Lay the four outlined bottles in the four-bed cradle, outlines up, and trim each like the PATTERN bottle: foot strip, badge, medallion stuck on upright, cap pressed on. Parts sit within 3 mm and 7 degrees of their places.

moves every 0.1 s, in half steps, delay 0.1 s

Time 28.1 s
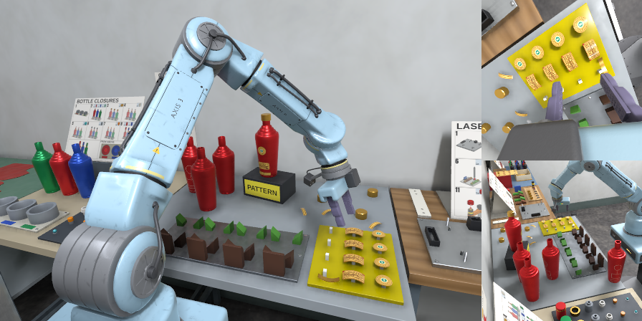C520 R563596405529593480444500417053e485498400

R519488493501430502500
R517498478501430502500
R515506460501436502500e547472421
R512514452501440502500e548480422
R510518449501442502500e551486420
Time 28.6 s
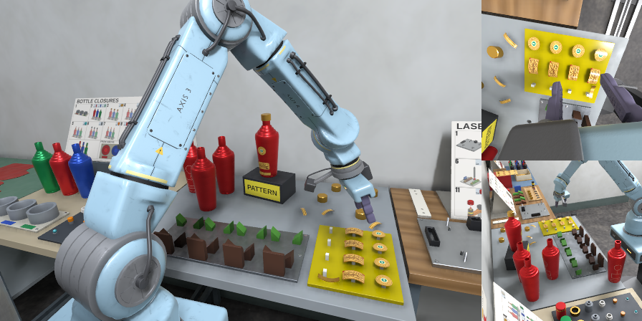C520 R568593400534594504512500401053e498487377

R509518447501446502500e550490419
R507518448500450500500e549496417
R507518448500450500500e548500415
R509516447501448502500e545504415
R507516448501446502500e542510417
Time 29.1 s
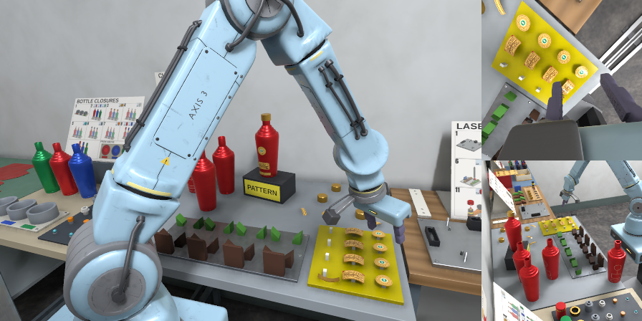C520 R571598387528594518555500416053e509486359

R507520444500442500500e542514412
R508522438500440500500
R508518445500448500500
R506514456500458500500
R503508475500474500500
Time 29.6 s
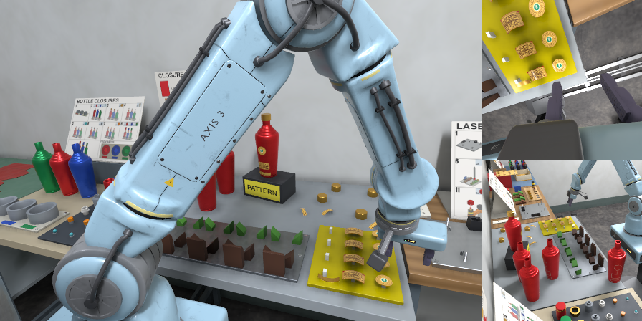C520 R573603371514594530591500458053e521491333

hold
hold
hold
hold
B500506500
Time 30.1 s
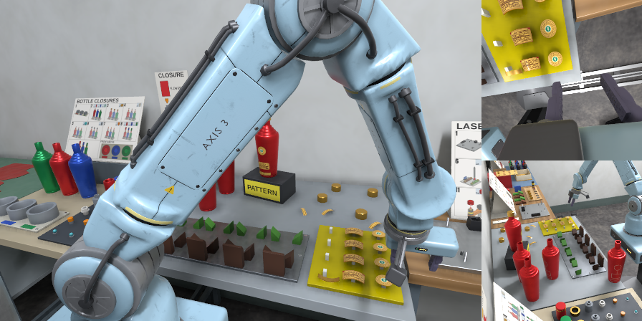C520 R573604369511594531594500465053e521492331

B501519500
B502534499
B501546499
B501552499
B502554499
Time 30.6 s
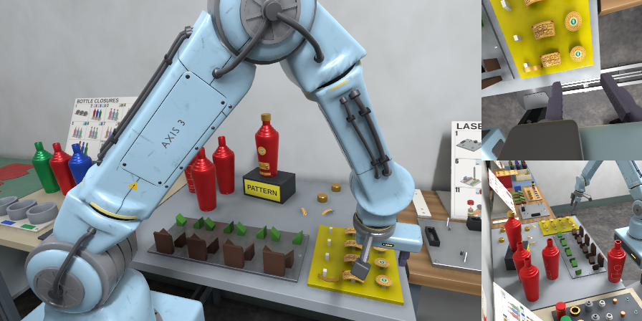C520 R555604374511594531594500465053e504492337

B502551499
B502543500
B501530500
B500515500
hold
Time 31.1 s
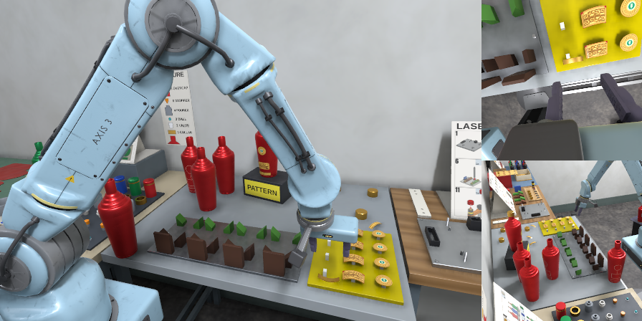C520 R536604382512594531594500465053e484492344

hold
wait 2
R500500500
hold
hold
R498516501
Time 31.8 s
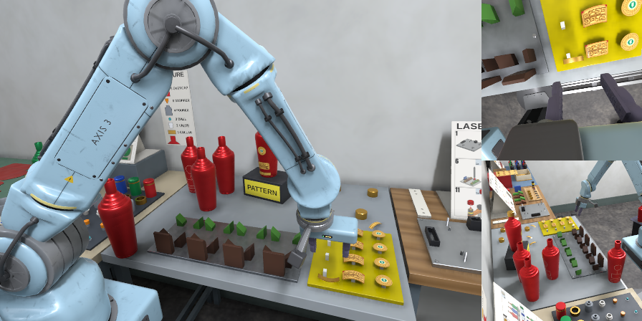C520 R537604381512594531594500465053e485492344

R498536504
R499552503
R498556501
R500550500
R500538500
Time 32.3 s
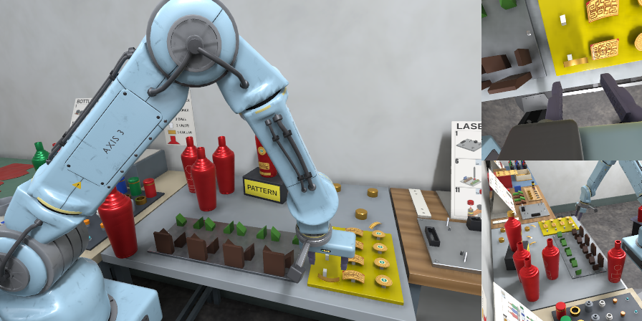C520 R536614382511594531594500465053e491498344

R500520500
hold
hold
R503514505
R508530512
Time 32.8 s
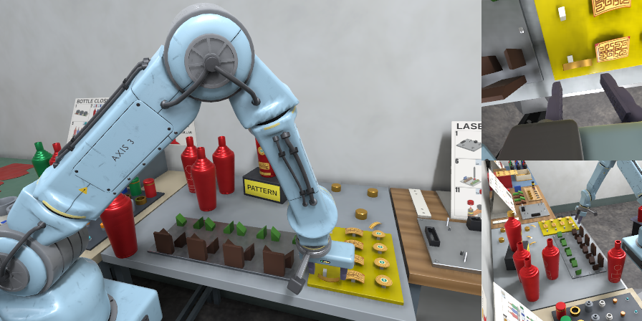C520 R536619382512594531594500465053e494501343

R509534513
R506528510
R506518506
R506512501500500500487
R504510502
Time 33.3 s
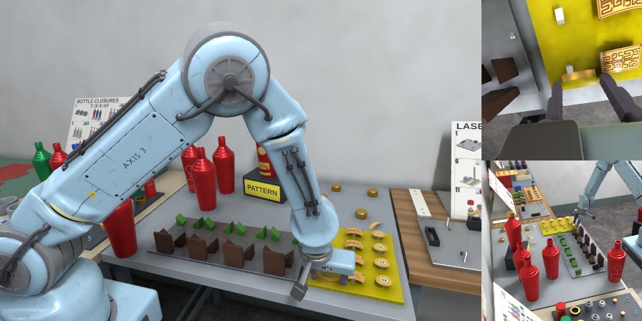C520 R538626384512594530594499465053e499507345

hold
hold
hold
hold
R500498500
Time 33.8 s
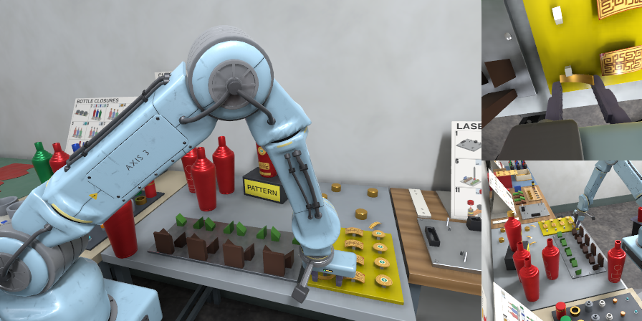C520 R539627385512595530594500465040e499508345

R499492498
R498484494
R497480492
R497478495
R496468498497504502500
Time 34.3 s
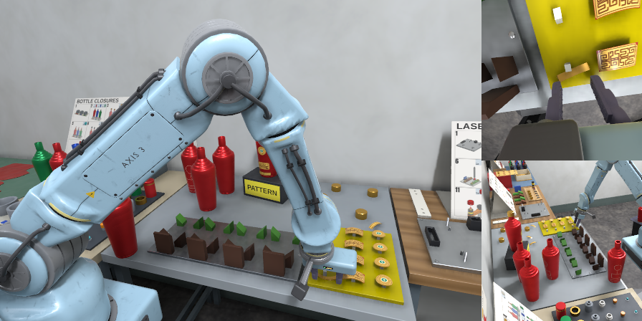C520 R538624384512594531594500465040e498505344

R493456500490510504500
R485456502482524509500
R476460503475538513500e450460593
R473460506471546518500e449468592
R473460503469552522500e455480590
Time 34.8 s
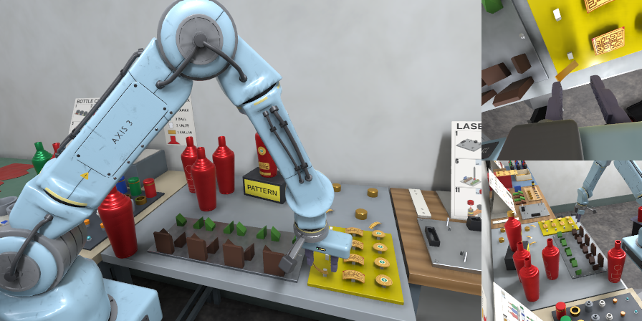C520 R534613384509599515584501445040e485494363

R476464515469554527500e466496588
R478470528472554530500e482512580
R483482544474554533500
R490496563478554536500
R497510585481554538500
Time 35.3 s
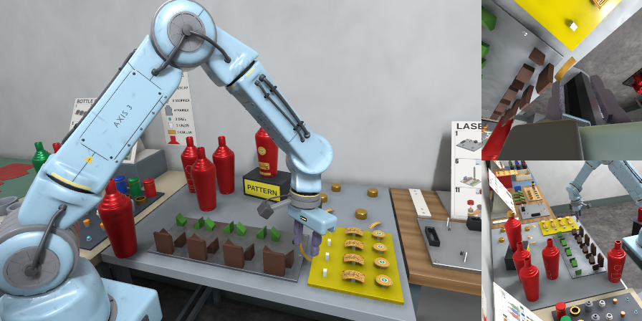C520 R528605391482598491546500411040e482499384

R503524605487554539500
R506532614492554540500
R510536619497554540500
R510536619501554539500
R509538622505556542500
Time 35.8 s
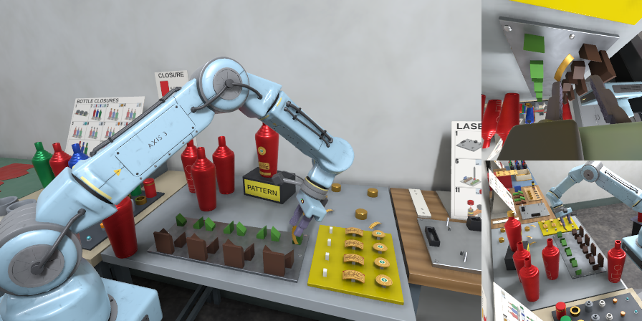C520 R529611421446584502496500400040e496526396

R510538617510556539500
R511536614514554536500
R509532601516548533500
R508528580514540526500
R507528552511528517500
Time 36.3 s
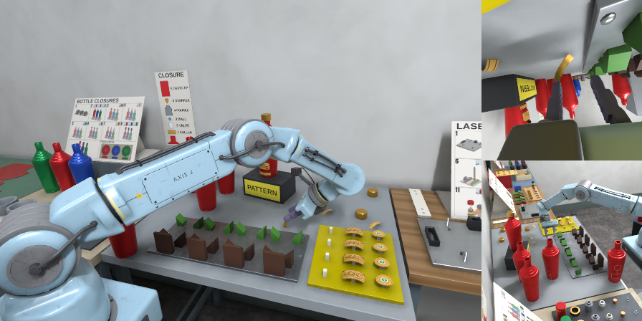C520 R531619449430562536454500411040e503548398

R504532526508514509500
R502530511
R501520502
R500510500500502500500
hold
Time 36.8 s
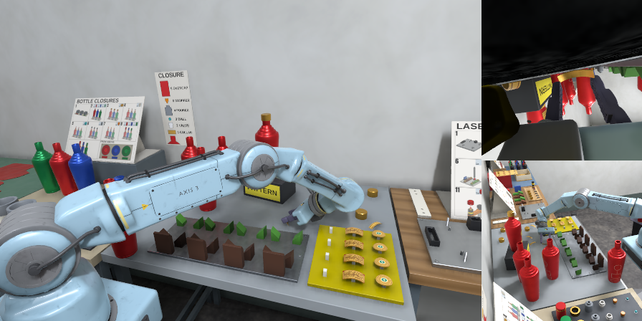C520 R532626456431554548443500418040e505559399

hold
hold
hold
hold
hold
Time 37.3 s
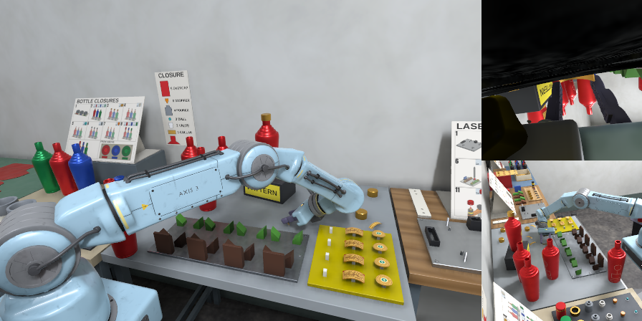C520 R532626456431554548442500418040e505559399

hold
hold
R502502499
R505502497
R507502496
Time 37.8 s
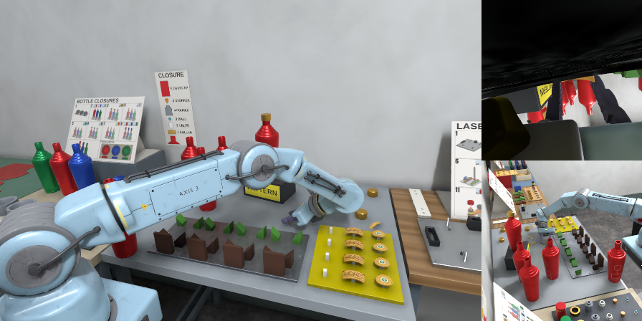C520 R533627456431554548442500418040e505559398

R505500497
R504494500
R502486503500500500513
R500478504
R499478503
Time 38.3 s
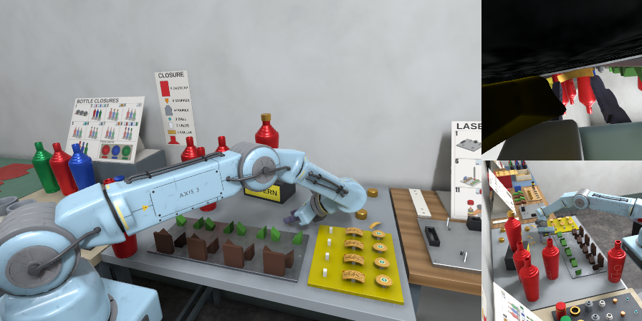C520 R534625456431554548442500418042e505559398

R500486500
R500496500
hold
hold
R500500500495500492500
R500502500488500481500
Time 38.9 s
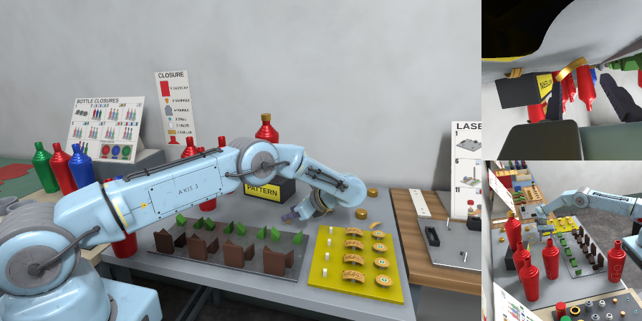C520 R534622456432555548442500418053e504555399

R497502502483500477500
R498506501481500474500
R498506501479500471500
R498504501478500469500
R498504501477500467500
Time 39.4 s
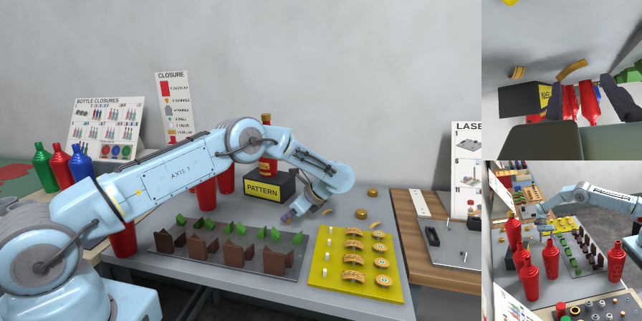C520 R533624456448577537442500418053e496542407

R500506500477500467500
R498506501476500466500
R499506503476500466500
R498506501476500466500
R500508500474500467500
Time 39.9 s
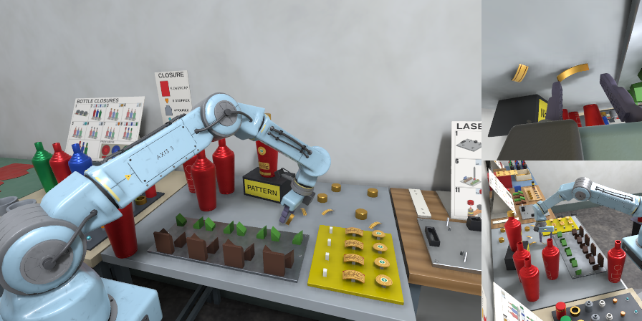C520 R533625456476595518442500418053e481534418

R498506501475500468500
R498506501478500469500
R500506500479500471500
R500508500480500472500
R500506500481500474500
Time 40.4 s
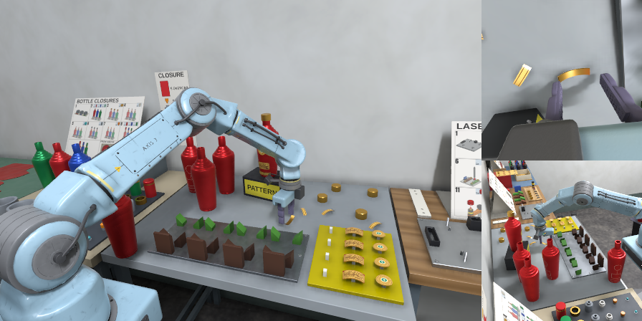C520 R533627456502600499442500418053e469534427

R500504500484500479500
R498502501492500488500
R500500500497500495500
hold
hold
